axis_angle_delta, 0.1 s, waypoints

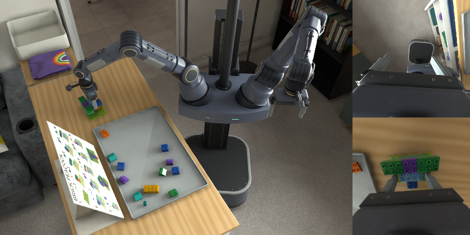R 135 -682 56, 0 0 -100, -79 -62 0, 74. L 387 218 310, 0 0 -100, 0 -100 0, 110. Base. Camera 1352 -136 1348, -66 -6 -75, -7 100 -1

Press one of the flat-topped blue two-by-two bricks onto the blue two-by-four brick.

right position: 0.0 0.0 0.0; rotation: 0.44 -0.84 -0.31 0.1
left position: 0.0 0.1 0.0; rotation: -0.72 -0.69 0.05 0.1
base: 0.0 0.0 0.1
